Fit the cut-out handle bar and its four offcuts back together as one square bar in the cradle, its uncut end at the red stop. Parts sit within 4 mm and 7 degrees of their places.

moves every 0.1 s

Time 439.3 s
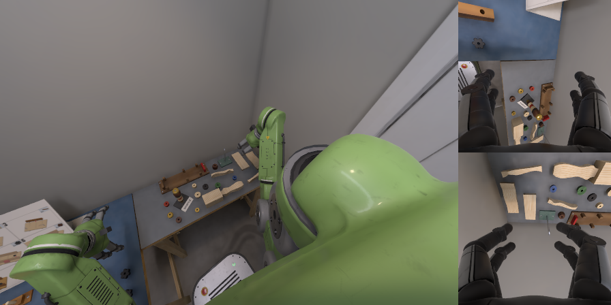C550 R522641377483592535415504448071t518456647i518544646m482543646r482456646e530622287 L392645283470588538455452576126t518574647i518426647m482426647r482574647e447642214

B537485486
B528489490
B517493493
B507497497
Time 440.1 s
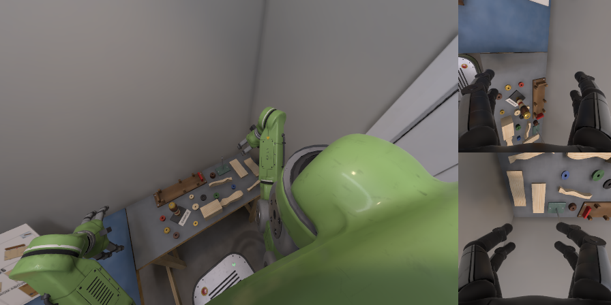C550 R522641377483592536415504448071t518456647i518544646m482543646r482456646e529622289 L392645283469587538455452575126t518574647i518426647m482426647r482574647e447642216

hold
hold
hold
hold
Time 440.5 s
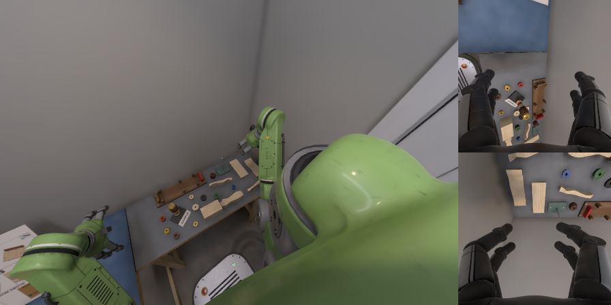C550 R521641377483592535415504448071t518456647i518544646m482543646r482456646e530622288 L392645283470588538455452576126t518574647i518426647m482426647r482574647e447642214

hold
R500500498 L500501498
R500505499e500506501 L500506499e499506501
R500512500e500512501 L500512500e499512501
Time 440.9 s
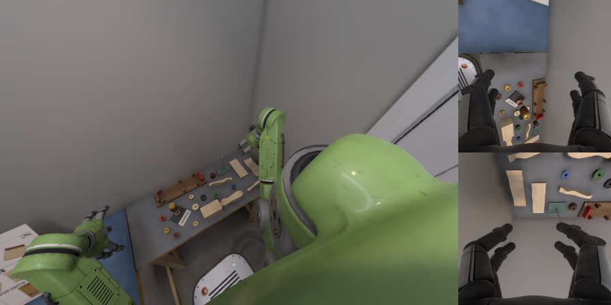C550 R521641377483592535415504448071t518456647i518544646m482543646r482456646e530622289 L392645283469587538455452575126t518574647i518426647m482426647r482574647e447643215

R500519500e500519500 L500518500e500518500
R500523500e500522499 L500523500e501521499
R500526499e500525499 L501527499e502524498
R501525498e500525499 L501526498e501525499
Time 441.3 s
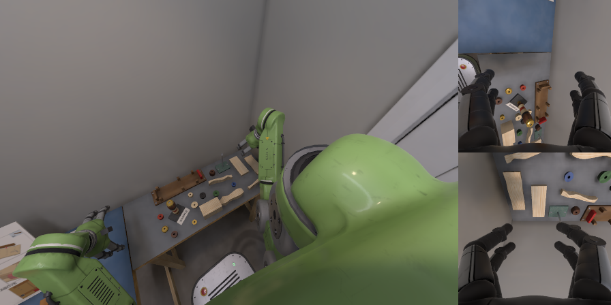C550 R521642377483592535415504448071t518456647i518544646m482543646r482456646e530622288 L392646283470588538455452576126t518574647i518426647m482426647r482574647e447642214

R501524498e500524499 L500524498e500525500
R500522499e500523500 L500523498e500524500
R500522499e500523501 L500522499e500523500
R500521499e500523500 L500521499e500522501
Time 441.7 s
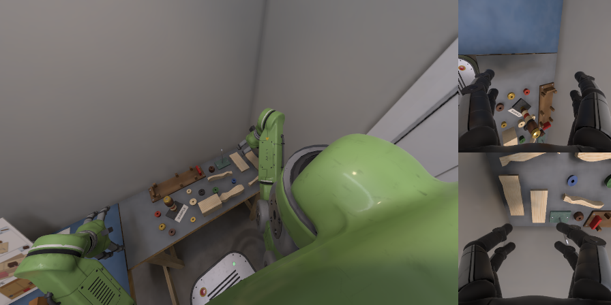C550 R521643377483592535415504448071t518456647i518544646m482543646r482456646e530622288 L392647283470587538455452575126t518574647i518426647m482426647r482574647e447642214

R500521499e500522500 L500521499e499522501
R500522499e500523500 L500523499e500523500
R500523498e500523500 L500523499e500523500
R500522498e500523500 L501522499e500523500
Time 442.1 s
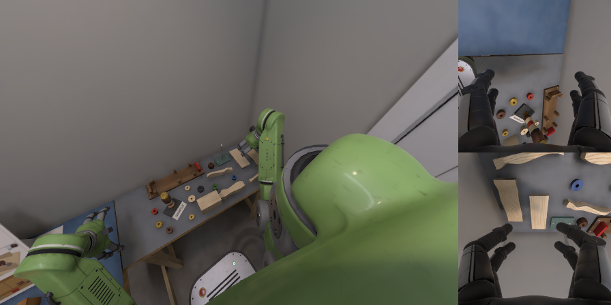C550 R521643377483592535415504448071t518456647i518544646m482543646r482456646e530623288 L392647283470587538455452576126t518574647i518426647m482426647r482574647e447642214

R500521499e500523500 L501521499e500523500
R500522499e500523501 L500522499e500523500
R501520499e500521501 L500520499e499522501
R501515499e500518502 L500516499e498519503
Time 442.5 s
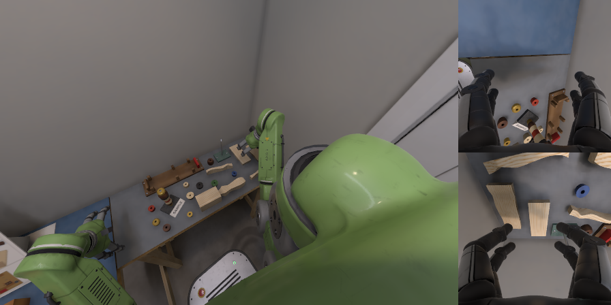C550 R521643377483592535415504448071t518456647i518544646m482543646r482456646e530623288 L392646283470587538455452575126t518574647i518426647m482426647r482574647e447642215

R501508499e500512502 L500509499e498512502
hold
L501500498
hold
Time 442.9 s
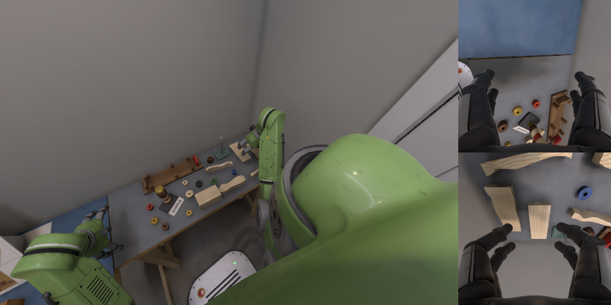C550 R522641377483592535415504448071t518456647i518544646m482543646r482456646e530622288 L392645283469587538455452575126t518574647i518426647m482426647r482574647e447642215

hold
hold
R503503504501500499500t500501500i500498500m500498500r500502500
R508506510501500498500t500506500i500492500m500492500r500508500
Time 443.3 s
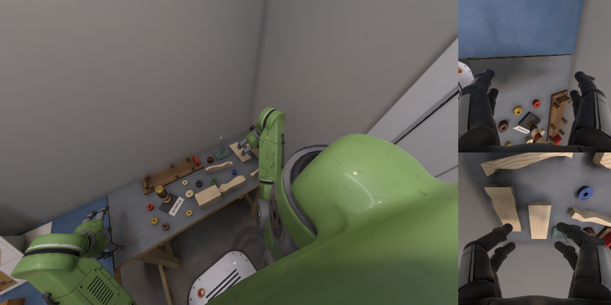C550 R522642378483592536415505448071t518457647i518543646m482543646r482457646e530623289 L392646283470587538455452575126t518574647i518426647m482426647r482574647e447642215

R514510516502500497500t500502500i500498500m500498500r500502500
R517513521502500496500t500505500i500493500m500493500r500507500
R518515523503500496500t500499500i500502500m500502500r500498500
R518515522503500496500
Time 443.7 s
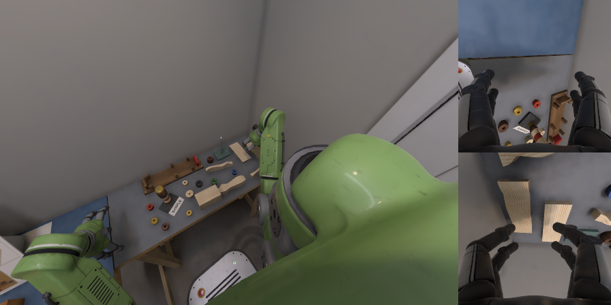C550 R527646385487592537415509448060t518461647i518538646m482538646r482462646e531624294 L392645283470587538455452575126t518574647i518426647m482426647r482574647e447642215

R514513517503500497500
R510511512
R506507506
R503505502501500499500
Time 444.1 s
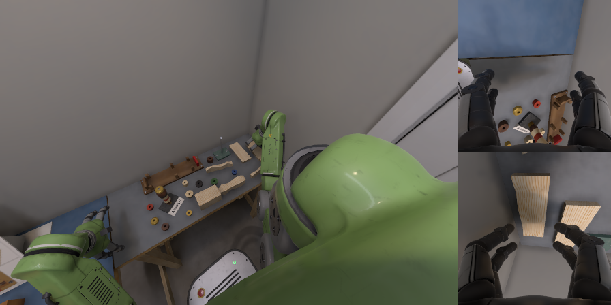C550 R533652392490591539416513448065t518459647i518541646m482541646r482459646e532625297 L392645283470587538455452575126t518574647i518426647m482426647r482574647e447642215

hold
hold
hold
hold
R502505500
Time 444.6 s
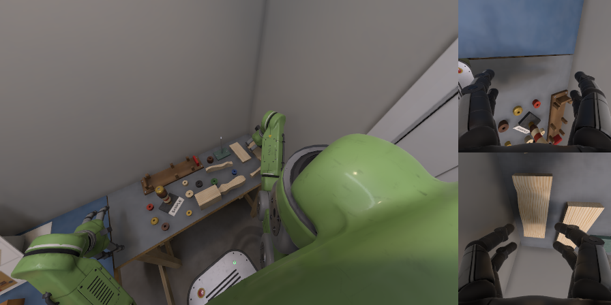C550 R533653392491591540416514448065t518459647i518541646m482541646r482459646e532626297 L392646283470587538455452575126t518574647i518426647m482426647r482574647e447642215

R504510500
R504514501
R503515501i500499500m500499500r500501500
R502514500500501501500t500504500i500494500m500494500r500506500
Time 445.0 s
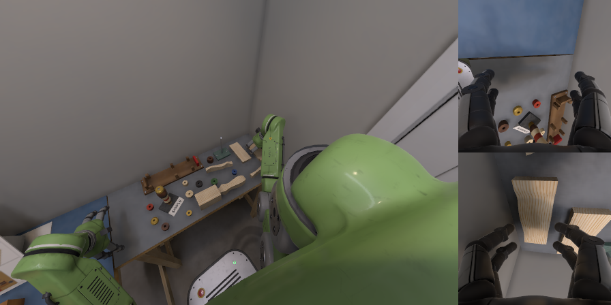C550 R534658393490591540416514448065t518459647i518541646m482541646r482459646e532627296 L392645283470587538455452575126t518574647i518426647m482426647r482574647e447642215

R501512499500501502500t500502500i500498500m500498500r500502500
R501508499499500503500t500505500i500494500m500494500r500506500
R500506499497500504500t500499500i500502500m500502500r500498500
R500504499497500505500i500502500m500502500r500498500
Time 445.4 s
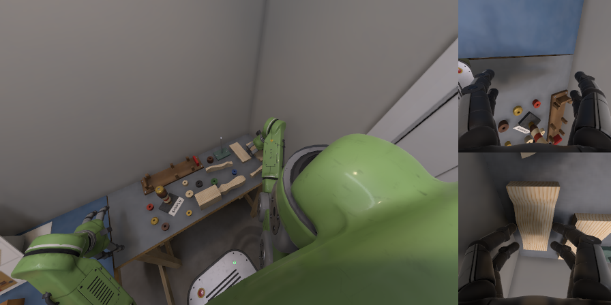C550 R534662393487592538415509448057t518463647i518536646m482536646r482464646e533628297 L392646283470587538455452575126t518574647i518426647m482426647r482574647e447642215

R500502499498500504500
R500501498499500503500
Ri500502500
hold
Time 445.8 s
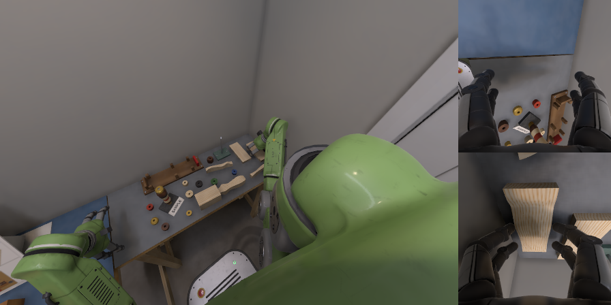C550 R534663393483592536415504448060t518461647i518537646m482539646r482461646e533628298 L392646283470587538455452575126t518574647i518426647m482426647r482574647e447642215

Rt500503499i500498500m500497500r500503500
Rt500509499i500492500m500492500r500508500
Rt500512500i500488500m500488500r500512500
Rt500502500i500496500m500496500r500504500
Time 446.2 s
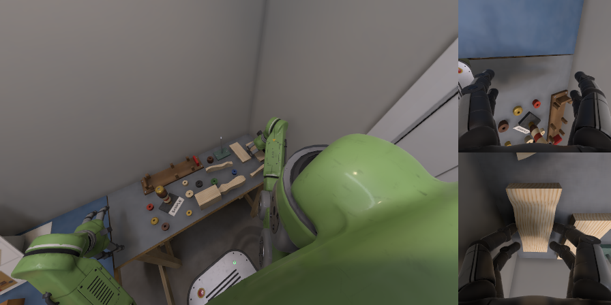C550 R534663393483592536415504448052t518467647i518535646m482532647r482468647e533628298 L392646283470587538455452575126t518574647i518426647m482426647r482574647e447642215

Rt500511497i500481496m500484496r500516496
Rt500522493i500466489m500472490r500528490
Rt500528490i500459484m500466485r500534485
Rm500478490r500522490
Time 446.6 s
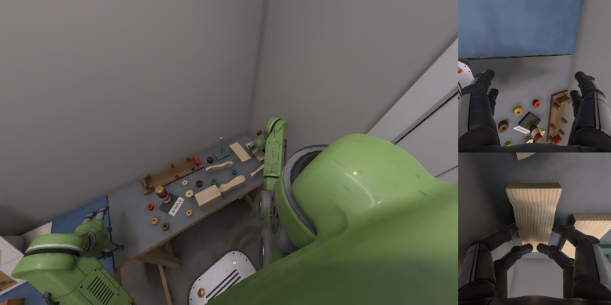C550 R534663393483592536415504448050t518468646i518533646m482506638r482494638e533628298 L392646283470587538455452575126t518574647i518426647m482426647r482574647e447642215

Rt500532489i500455482m500487495r500513495
Rt500530490i500457483m500489496r500511496
Rt500529491i500459485m500491497r500509497
Rt500527492i500461487m500493497r500507497
Rt500525493i500463488m500495498r500505498
R500496499t500521495i500469491m500499500r500501500
R500491499t500513498i500479496m500509504r500491504
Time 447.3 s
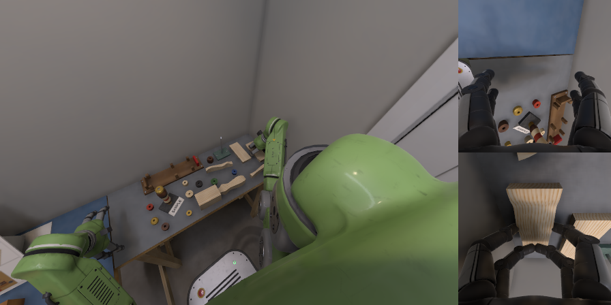C550 R534662393483592536415504448050t518468647i518534646m482507640r482493640e533628298 L392646283470587538455452575126t518574647i518426647m482426647r482574647e447642215

R498482499t500511498i500483497m500512504r500488504
R495473498t500511498i500484497
R489463496t500512498i500482497m500505501r500495501
R482456493t500515497i500477495m500496499r500504499
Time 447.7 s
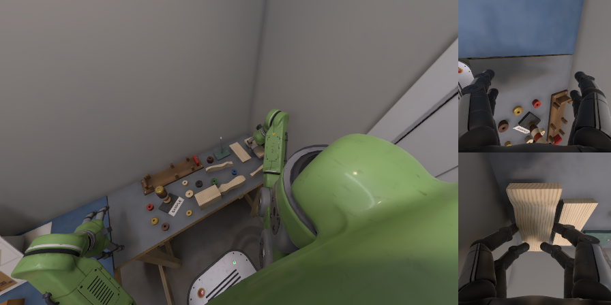C550 R531651392483592536415505448051t518468647i518534647m482517644r482483644e533625299 L392645283469587538455452575126t518574647i518426647m482426647r482574647e447642215

R474453491t500520495i500471492m500489496r500511496
R468452490499499500500t500522493i500467490m500487494r500513494
R465454489499496500500t500524493i500466489m500489495r500511495e490475505 Le500501500
R462456487500491500500i500465489
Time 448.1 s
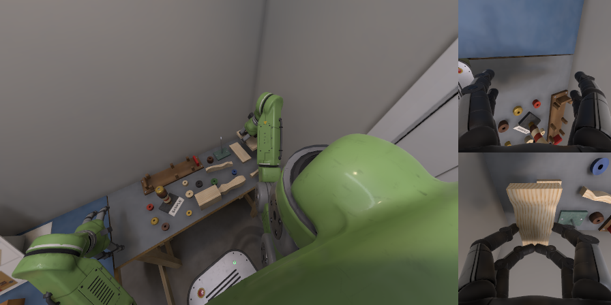C550 R518632388482592535416505445050t518468647i518534647m482506639r482494639e530618301 L392646283469587538455452575126t518574647i518426647m482426647r482574647e447643215

R460462485500486500500t500522494i500467490m500498500r500502500
R458467485500482500500t500521494i500469491m500500501r500500501e489482506 Le500501500
R455476483499480500500t500520495i500471492m500501501r500499501e488489508
R452485482499479500500t500519495i500472492m500502500r500498500
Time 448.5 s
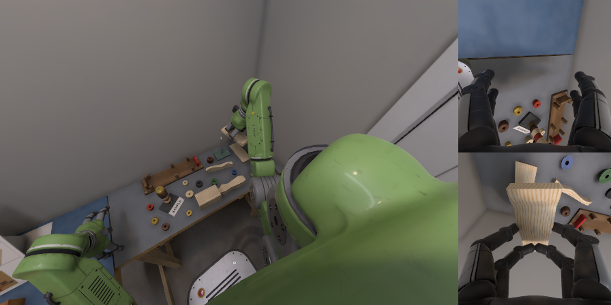C550 R503621383476592531430506429050t518468647i518534647m482507641r482493641e525610303 L392646283470587538455452575126t518574647i518426647m482426647r482574647e447643215

R451495481500479500500t500518495i500473493m500502500r500498500
R451502480500479501500t500517496i500474494m500503501r500497501
R452507479500479501500t500518495i500473493m500501501r500499501 L500499499
R452510479500478501500t500519495i500471492m500499500r500501500
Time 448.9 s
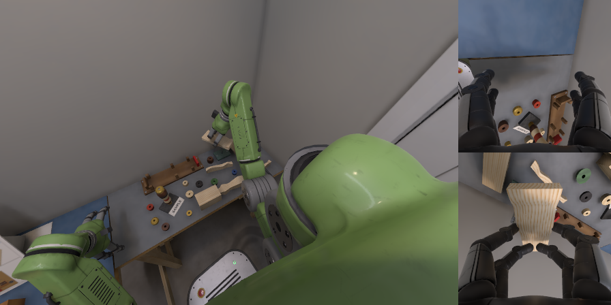C550 R482621375468592522454505411050t518468647i518534647m482510641r482490641e520610302 L392646283470587538455452575126t518574647i518426647m482426647r482574647e447643215

R453513479500478500500
R453515479500479500500
R453516480500479501500
R453517480500479501500
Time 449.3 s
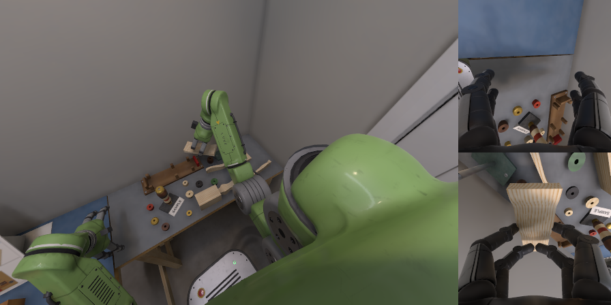C550 R460628365463592510487506401050t518468647i518534647m482508641r482492641e514612301 L392646283470587538455452575126t518574647i518426647m482426647r482574647e447643215

R454517480500479501500t500518495i500473492e484503501 Le500501500
R454517480500479501500
R454517480500479501500i500473493m500501500r500499500
R454518480501479501500
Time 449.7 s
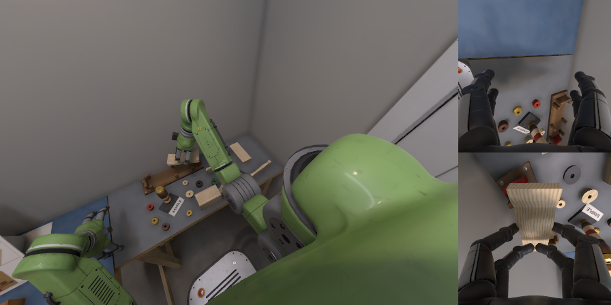C550 R440636357461592498517505402050t518468647i518534647m482509641r482491641e506613302 L392646283470587538455452575126t518574647i518426647m482426647r482574647e447643215

R454518480501479501500
R454519480501480501500
R458520482500482501500t500519495i500471492m500498500r500502500
R464519484500484501500
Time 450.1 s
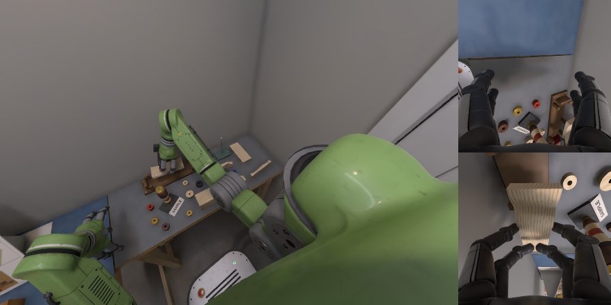C550 R422644348464592487544505410050t518468647i518534647m482508641r482492641e497613304 L392646283470587538455452575126t518574647i518426647m482426647r482574647e447643215

R472517488500489501500
R481516492501493501500
R490513495t500518495i500473493m500501500r500499500
R496508498500499501500t500517496i500474494m500503501r500497501
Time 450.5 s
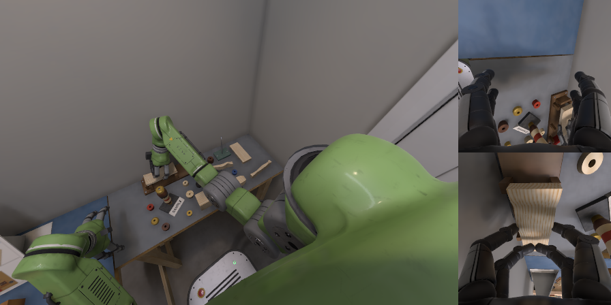C550 R415651345465592484552506415050t518468647i518534647m482508641r482492641e492614305 L392646283470587538455452575126t518574647i518426647m482426647r482574647e447643215

R500504500500500501500t500514497i500478495m500506502r500494502
Rt500510498i500484497m500511503r500489503
Rt500509498i500485497m500510503r500490503
R501500499t500510498i500483497m500506502r500494502
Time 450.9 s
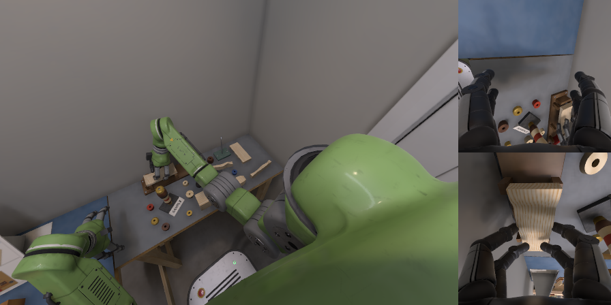C550 R414651345464592484552506415051t518467647i518534647m482518644r482482644e492614305 L392646283470587538455452575126t518574647i518426647m482426647r482574647e447643215

Rt500514497i500479495m500497499r500503499
Rt500519495i500472492m500489495r500511495
Rt500522494i500468490m500485494r500515494
Rt500523493i500466489m500487495r500513495
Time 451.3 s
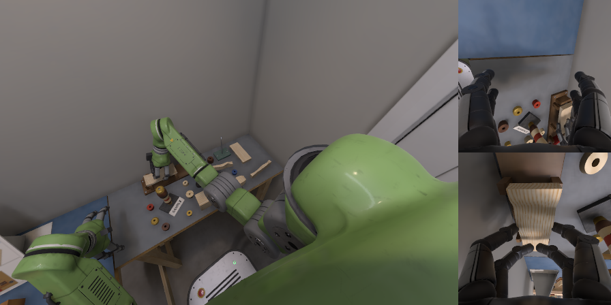C550 R414652345464592484552506415050t518468647i518534647m482507640r482493640e492614305 L392646283470587538455452575126t518574647i518426647m482426647r482574647e447643215

R501499500t500525493i500464488
R501499501t500518496i500473493m500503502r500497502
Rt500511498i500483497m500512505r500488505
Rt500510498i500484497m500512504r500488504
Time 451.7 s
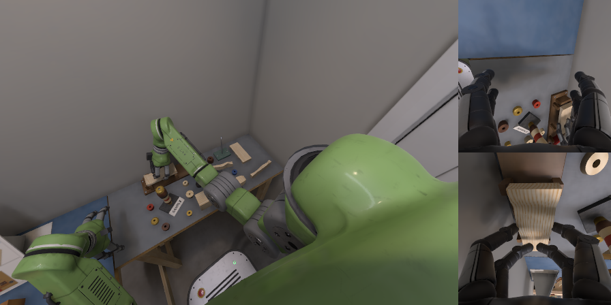C550 R414652346464592484552506415051t518468647i518534647m482513643r482487643e492614305 L392646283470587538455452575126t518574647i518426647m482426647r482574647e447643215

Rm500510503r500490503
Rm500504501r500496501
Rt500514497i500478495m500496499r500504499
R500497501500500501500t500519495i500472492m500489496r500511496
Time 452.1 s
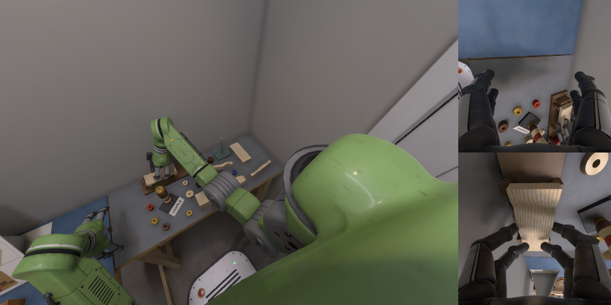C550 R414652346464592484552506415050t518468647i518534647m482516644r482484644e492614305 L392646283470587538455452575126t518574647i518426647m482426647r482574647e447643215

R500496503499500502500t500521494i500468490m500486494r500514494
R500497504t500524492i500465488m500487494r500513494
R500501502t500518495i500474493m500501500r500499500
R500503500t500511498i500483497m500512505r500488505
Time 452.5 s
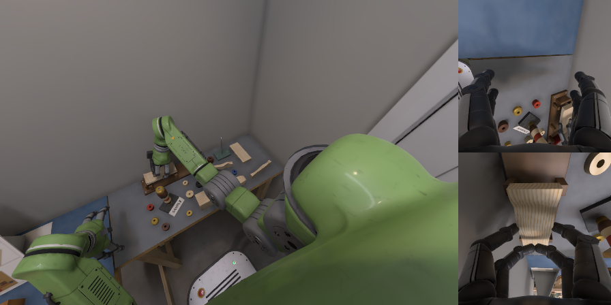C550 R414651347462591483552506415050t518468647i518534647m482508640r482492640e492614306 L392646283470587538455452575126t518574647i518426647m482426647r482574647e447643215

R501505499t500510498
R501505499
R501505499t500513497i500480495m500500499r500500499
R501504499t500516496i500475493m500494497r500506497
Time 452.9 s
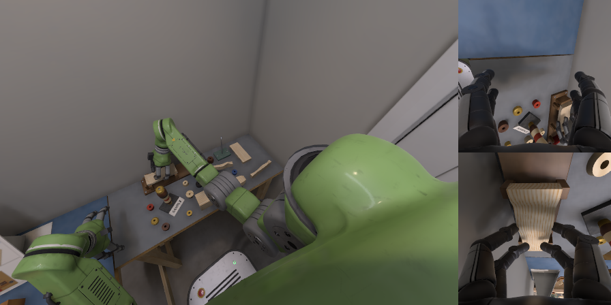C550 R414654347462591483552506415050t518468647i518534647m482516644r482484644e492615306 L392646283470587538455452575126t518574647i518426647m482426647r482574647e447643215

R501505500t500519495i500471492m500490496r500510496
R501505500t500522494i500468490m500489496r500511496
R501505499t500524493i500465489m500490496r500510496
R500505499t500522494i500468490m500496499r500504499
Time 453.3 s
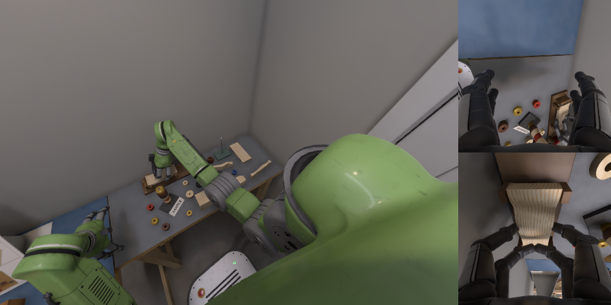C550 R414656347462591483552506415050t518468647i518534647m482506640r482494640e492616305 L392646283470587538455452575126t518574647i518426647m482426647r482574647e447643215

R500505499t500514497i500478495m500507503r500493503
R500505499t500510498i500484497m500513505r500487505
R500505499i500485497
R500505499i500484497
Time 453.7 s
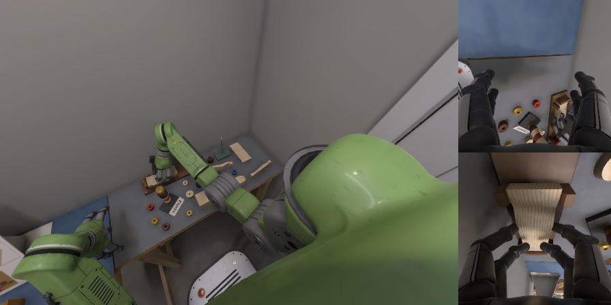C550 R414659347462591483552506415051t518467647i518534647m482518645r482482645e492617305 L392646283470587538455452575126t518574647i518426647m482426647r482574647e447643215

R501505499t500513497i500480496m500499499r500501499
R501505499t500517496i500475494m500492497r500508497
R501503499t500520494i500471491m500488495r500512495
Rt500522493i500467490m500488495r500512495
